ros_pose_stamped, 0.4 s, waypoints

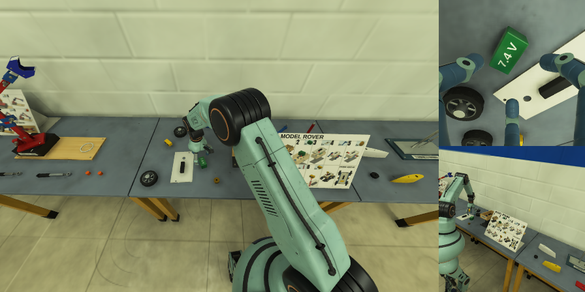R 521 280 89, 1 0 -100, -32 95 0, 70, tips 0 -43 147, 37 22 147, -37 22 147. Base. Camera 44 205 767, 62 -4 -78, -7 -100 0
pose: {position: {x: 0.5215, y: 0.2799, z: 0.0892}, orientation: {x: -0.160, y: 0.987, z: 0.000, w: 0.003}}
gripper: {position: 0.0697}
thumb: {thumb_x: 0.0000, thumb_y: -0.0432, thumb_z: 0.1467}
index: {index_x: 0.0368, index_y: 0.0217, index_z: 0.1466}
middle: {middle_x: -0.0366, middle_y: 0.0218, middle_z: 0.1468}
base: {forward: 0.0000, left: 0.0000, turn_left: 0.000}

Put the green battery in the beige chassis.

pose: {position: {x: 0.5199, y: 0.2790, z: 0.0291}, orientation: {x: -0.156, y: 0.988, z: 0.002, w: -0.003}}
thumb: {thumb_x: 0.0000, thumb_y: -0.0435, thumb_z: 0.1470}
index: {index_x: 0.0372, index_y: 0.0218, index_z: 0.1466}
middle: {middle_x: -0.0369, middle_y: 0.0221, middle_z: 0.1466}
base: {forward: -0.0001, left: 0.0000, turn_left: 0.000}
